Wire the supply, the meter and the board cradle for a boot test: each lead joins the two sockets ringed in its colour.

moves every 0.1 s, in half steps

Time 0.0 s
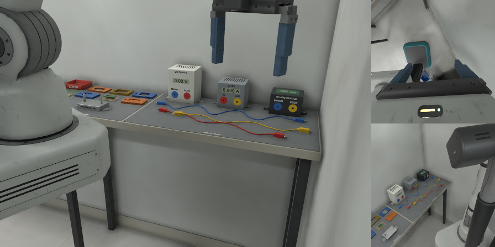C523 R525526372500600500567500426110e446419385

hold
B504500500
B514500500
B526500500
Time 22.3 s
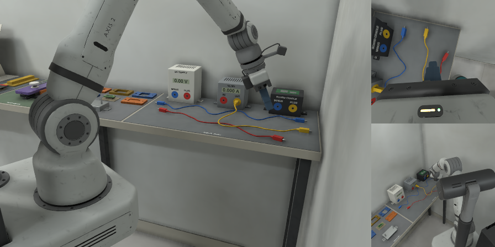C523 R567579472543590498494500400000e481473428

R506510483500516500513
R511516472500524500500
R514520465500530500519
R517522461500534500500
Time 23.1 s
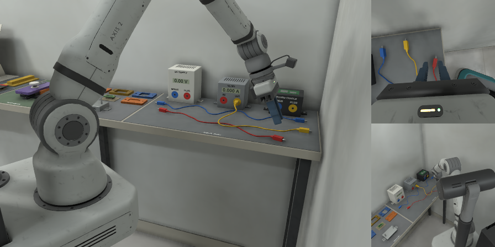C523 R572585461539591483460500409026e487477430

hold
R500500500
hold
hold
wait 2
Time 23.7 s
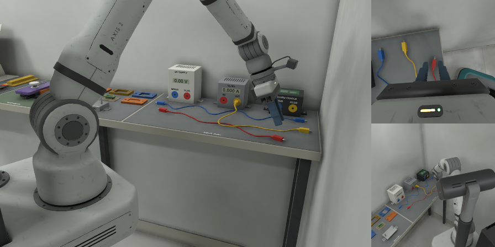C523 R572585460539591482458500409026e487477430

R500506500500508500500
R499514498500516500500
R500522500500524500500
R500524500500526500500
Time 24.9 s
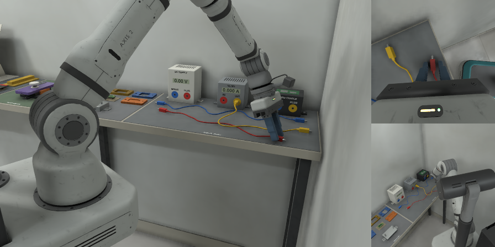C523 R572598460533591474438500422026e495484436

hold
hold
hold
hold
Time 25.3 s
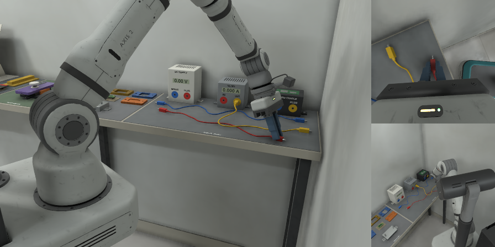C523 R572598460533591474438500422012e495484436

hold
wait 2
R500482500500492500500
R500462500500482500500
R498442501500472500500
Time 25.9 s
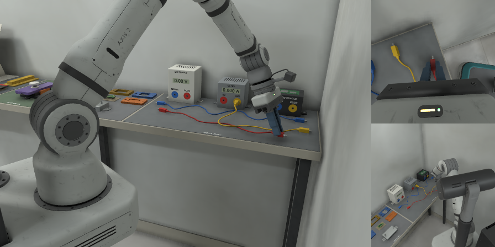C523 R572593460535591476444500417012e493482434

R497436503500466500500
R491438510500464500500
R483446517500462500500
R468460529500462500500
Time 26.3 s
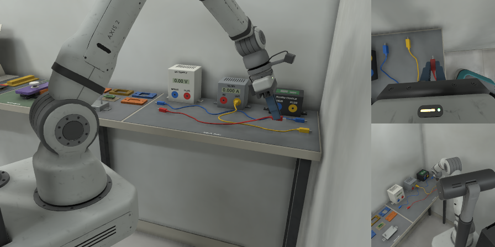C523 R571582462540591485464500407012e485475429

R458472540501462502500
R448480548501460502500
R445484553500460500500
R444486554500460500500
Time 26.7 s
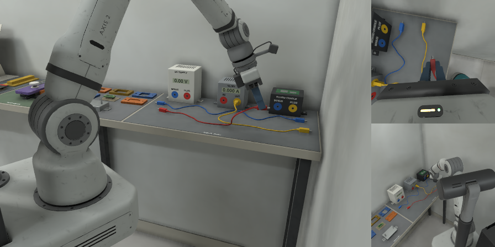C523 R561577471542591496491500400012e476470427

R446488555500460500500
R451488557501460502500
R453490561501460502500
R458492563501460502500
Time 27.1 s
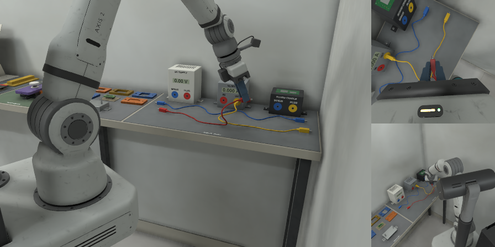C523 R551575483541591508520500402012e471468427

R462496564500460500500
R468498568502458499500
R472500571502458499500
R477500573501460502500
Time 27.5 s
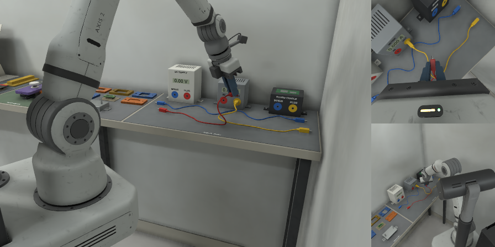C523 R543574496538591520547500412012e469469429

R482504576501460502500
R485506579500460500500
R486506576502460499500
R487508572500460500500
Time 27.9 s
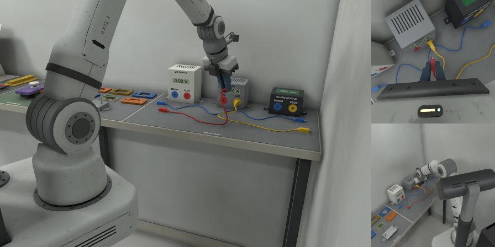C523 R540575514529591530572500431012e472472436

R491512561500462500500
R494520545500466500500
R494524530503470501500
R496526519503472501500
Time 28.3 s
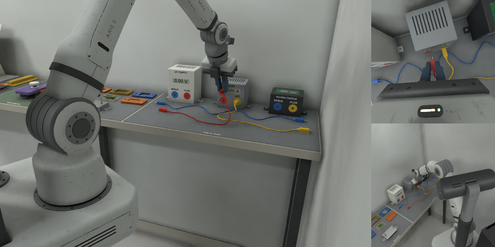C523 R538579522522591536585500447012e475476441

R499528513502474499500
R498526511500476500500
R497522508500480500500
R498512505500488500500
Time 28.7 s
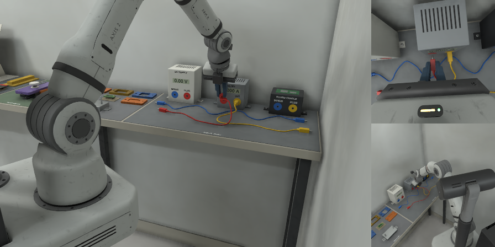C523 R538585525515591539593500463012e479479444

hold
hold
hold
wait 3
R501512502
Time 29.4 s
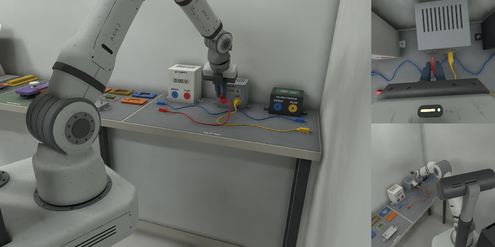C523 R538585525515591540593500464012e479479444

R503524501
R503530503
R503526503
R502518506
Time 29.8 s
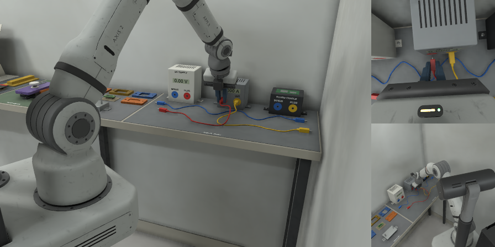C523 R539591525515591539593500464012e481481446

R503510507
R504502511
R505498513
R504498516
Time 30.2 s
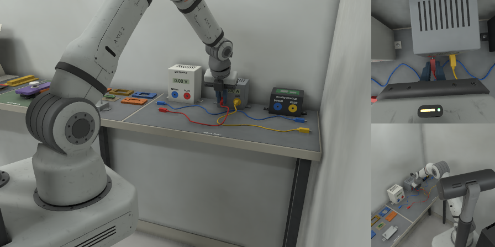C523 R539591527515591539593501464012e482483448

R507500519
R510500520
R511500522
hold
